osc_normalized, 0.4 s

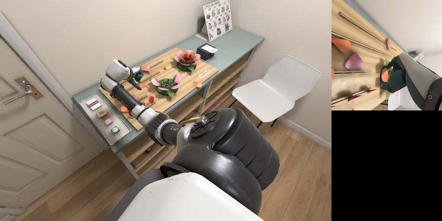R 519 -452 142, -29 -30 -91, 72 -69 -1, 26, tips 15 18 124, 14 75 125, 6 44 71, -10 40 63, -22 39 57. Base. Head -53 53. Camera 38 -62 691, 36 -48 -80, -80 -60 0

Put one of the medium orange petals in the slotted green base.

[-0.032, -0.348, 0.041, 0.434, -0.124, 0.318, 0.77, 0.000, 0.000, 0.000, 0.000, 0.000, 0.000, 0.000, 0.000, 0.000, 0.000, 0.000, 0.000, 0.000, 0.000, 0.000, 0.000, 0.000, 0.000, 0.000, 0.000]
